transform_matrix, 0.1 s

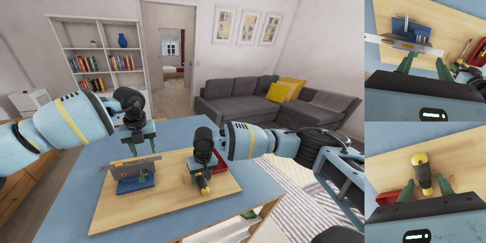R 481 -200 32, -5 -1 -100, 5 100 -1, 57. L 566 7 175, 2 -5 -100, -4 -100 5, 58. Base. Camera 195 -28 507, 82 -26 -51, -30 -95 0
right matrix: -0.998 0.047 -0.050 0.481 0.048 0.999 -0.007 -0.200 0.050 -0.009 -0.999 0.032; gripper: 0.057
left matrix: 0.999 -0.037 0.021 0.566 -0.036 -0.998 -0.054 0.007 0.023 0.053 -0.998 0.175; gripper: 0.058
base: 0.000 0.000 0.000

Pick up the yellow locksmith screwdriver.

right matrix: -0.998 0.047 -0.044 0.480 0.048 0.999 -0.007 -0.200 0.043 -0.009 -0.999 0.032; gripper: 0.021
left matrix: 1.000 0.002 0.031 0.556 0.008 -0.981 -0.192 -0.002 0.030 0.192 -0.981 0.198; gripper: 0.062
